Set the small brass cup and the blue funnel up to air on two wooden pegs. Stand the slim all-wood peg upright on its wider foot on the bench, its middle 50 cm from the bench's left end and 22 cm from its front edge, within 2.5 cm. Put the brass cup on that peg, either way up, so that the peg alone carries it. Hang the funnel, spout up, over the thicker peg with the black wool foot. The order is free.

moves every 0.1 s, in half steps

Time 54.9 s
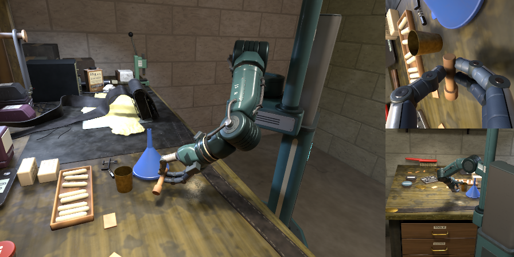C524 R486586376429565528570570513007t500489622i510512623m490511623e538518409

R503494509534480504500
R503496509535482505500
R505496509535484505500
R505496509534484504500
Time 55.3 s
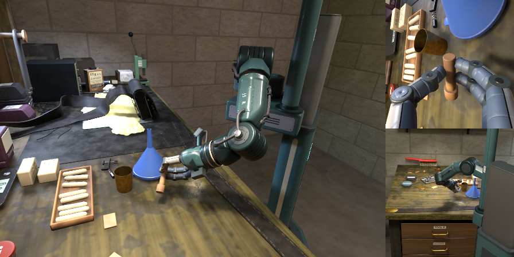C524 R487585377423555533564565540007t500489622i510512623m490511623e541521406

R504498510534484504500
R502500511535486503500
R504500510537486501500
R505500509538488503500
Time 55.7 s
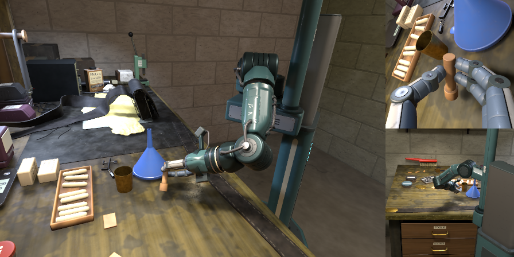C524 R487585379419545538558552563007t500489622i510512623m490511623e543525404

R504500507537488504500
R503502509537490501500
R503502509537490501500
R504504510537492501500
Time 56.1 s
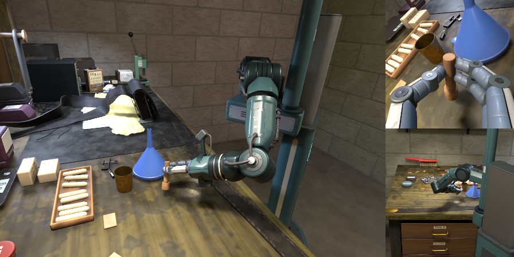C524 R488585380415533542552533579007t500489622i510512623m490511623e545530401

R503504509537492501500
R501504507537494501500
R503502506534496501500
R503502506527496499500
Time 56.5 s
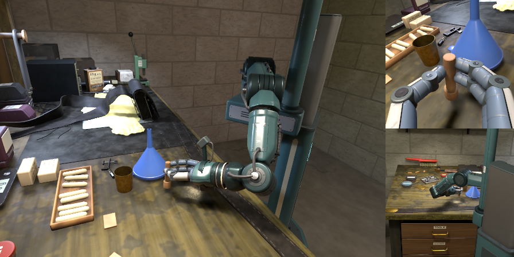C524 R489586380413520545548510587007t500489622i510512623m490511623e547537399

R501500507521496499500
R500500506513498499500
R501498504506500500500
R501498504
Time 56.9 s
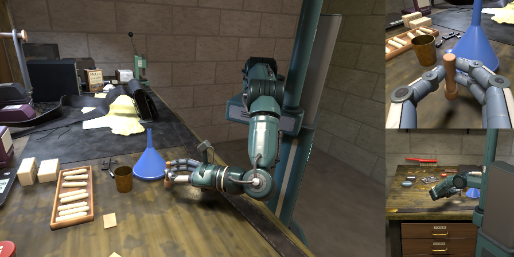C524 R489586381413516546547500588007t500489622i510512623m490511623e548540399

hold
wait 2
R498508504
R498516504
R500516506
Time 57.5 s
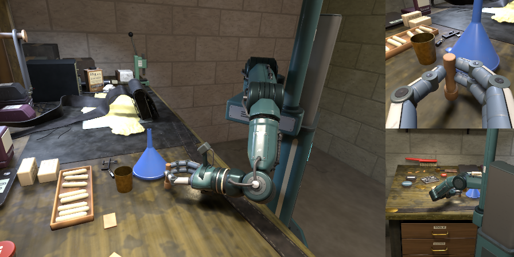C524 R489588381413516546547500588007t500489622i510512623m490511623e548542399

R500510506
R501504504
hold
hold
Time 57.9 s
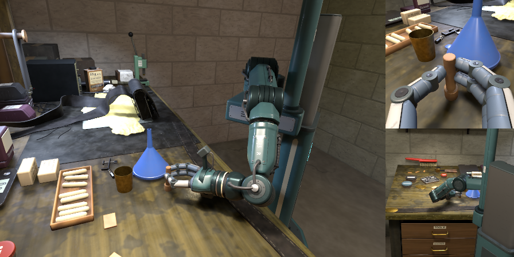C524 R489590381413516546547500588007t500489622i510512623m490511623e548544399

hold
Rt500506497i500495498m500495498
Rt500501500i500499500m500499500
Rt500499500i500502500m500502500
Rt500498500i500503500m500503500
Rt500496500i500504500m500504500
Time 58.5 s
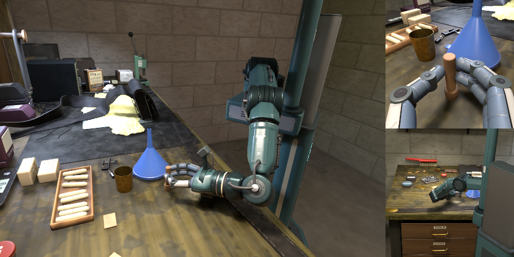C524 R489590381413516546547500588011t500487622i510514623m490513623e548544399

Rt500493500i500506500m500507500
Rt500493500
hold
hold
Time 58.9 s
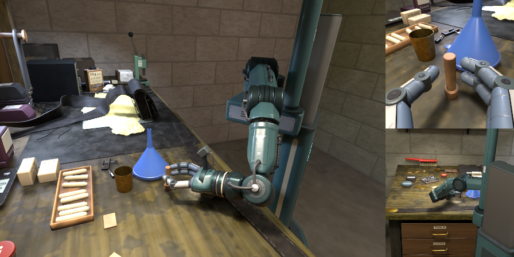C524 R489590381413516546547500588025t500480622i510519623m490519623e548544399

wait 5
R500498506
hold
hold
hold
R497486506t500491500i500509500m500508500
R496472504499500499500t500483500i500517500m500517500
R494460505493500498500
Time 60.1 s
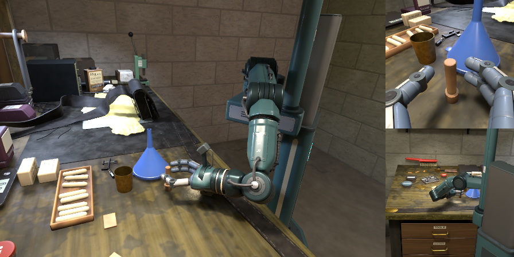C524 R488587381413516546547500588040t500472622i510527623m490526624e547541399

R491452508486502500500
R488450508477502499500
R487454507472504499500i500502500
R487462504466506499500
